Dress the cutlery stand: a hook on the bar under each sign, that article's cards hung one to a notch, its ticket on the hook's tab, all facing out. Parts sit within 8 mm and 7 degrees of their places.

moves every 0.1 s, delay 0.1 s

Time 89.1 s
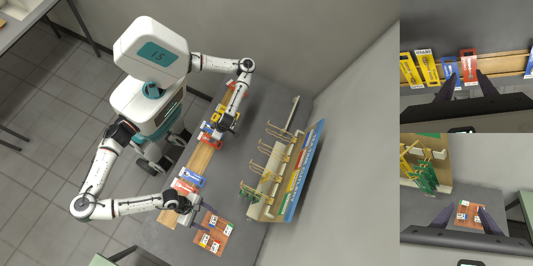C569 R527776252564570470458500409073e409718264 L535812366487599506457500410060e571739431

R477500487500505500500 L495500486499505499500 B500500524
R477500487500504500500 L495500486499504500500e499496485 B500500524
R477500487500504500500 L495500485500504500500e499496484 B500500523
R477500487500505500500 L496500485500505500500 B500500523
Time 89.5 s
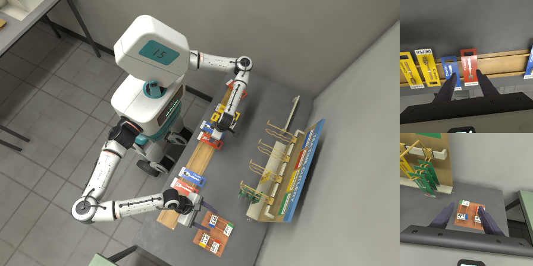C569 R527776252564571471459500409073e409723262 L535812366487599506457500410060e567739433

R477500487500505500500 L495500486500505500500 B500500523
R477500488500505500500 L495500487500505500500 B500500522
R478500488500505500500 L495500487500504500500 B500500521
R478500488500504500500 L496500486500504500500 B500500520
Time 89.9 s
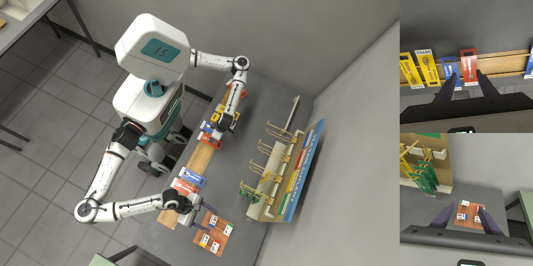C569 R527776252564570470458500409073e409730261 L535812366487599506457500410060e564739434

R479500488500504501500 L496500487500504500500 B500500519
R480500489500504501500 L496500488500504500500 B500500518
R482500490500504500500 L496500489499504500500 B500500516
R483500490500504500500 L496500489499504500500 B500500514
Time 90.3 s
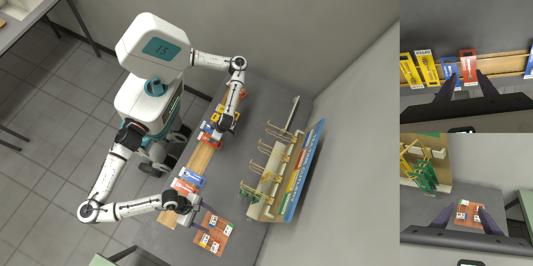C569 R526776251564571470458500409073e409736261 L535812365487599507456500410060e561739434

R484500491500503500500 L497500490500503500500 B500500513
R485501492500503500500 L497500491500503500500 B500500512
R487501493500503500500 L497500492500503500500 B500500510
R489500494500503500500 L498500493500502500500 B500500508
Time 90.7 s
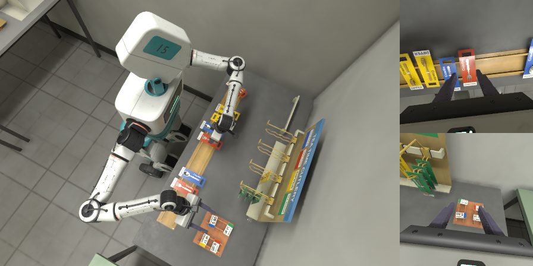C569 R524776250564571469457500410073e408742262 L534812364487599506455500411060e558739434

R490500495 L498500494500502500500 B500500505
R492500496500501500500 L498500495 B500500503
R493500496500501500500 L499500496500501500500
R495500497e500505502 L500500498
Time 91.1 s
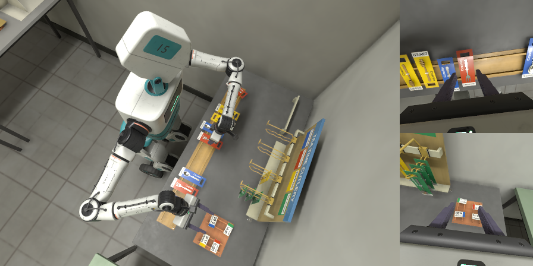C569 R522776249564570469456500410073e407745263 L534812363487599507454500411060e557740432

R497500499500501501500e500506501 L499500499500501500500
R499500499e500503500 L499500499
Re500499499
hold
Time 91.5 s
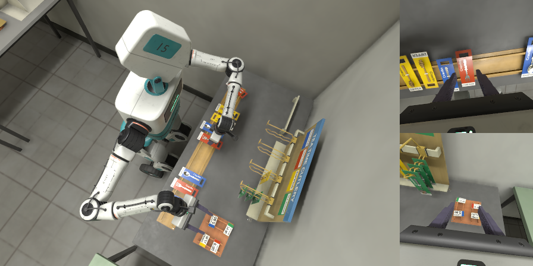C569 R521776249563571468455500411073e407747264 L534813363487599507453500412060e557739431

R500500500
L500499500
hold
hold
R498503502501500502494 L500507500
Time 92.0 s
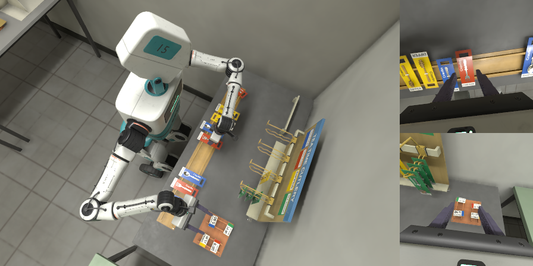C569 R521776249563571468455500411073e407747263 L534812362487599507453500412060e557740431

R495506504502500504500 L500515501
R491511507503500507500 L500520501
R486517510505499510500 L500521500
R482522513506499513500 L499519500
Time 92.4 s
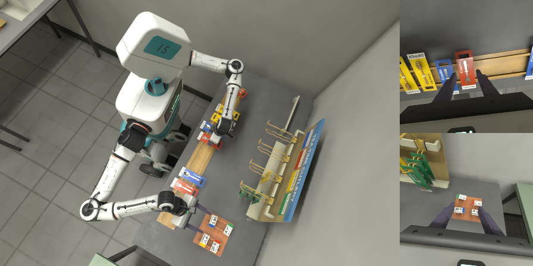C569 R519778250558575470454500411067e407746263 L534818363487599507453500412060e557743431

R480524515507499515500 L500515500500500499492
R479524516508499516500 L500510500
R478525516508500516500 L501505500
R478525516507500516500
